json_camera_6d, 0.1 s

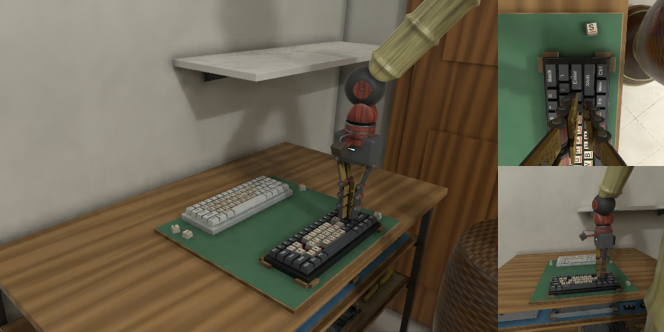R 228 98 964, -2 93 37, 77 25 -59, 9. Camera 512, 2 -93 -37
{"arm": {"position": [0.228, 0.098, 0.964], "rotation": [0.639, -0.269, 0.721, 0.769, 0.251, -0.588], "gripper": 0.009}}

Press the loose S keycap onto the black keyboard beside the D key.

{"arm": {"position": [0.281, 0.081, 1.005], "rotation": [0.590, -0.284, 0.756, 0.807, 0.234, -0.543], "gripper": 0.022}}
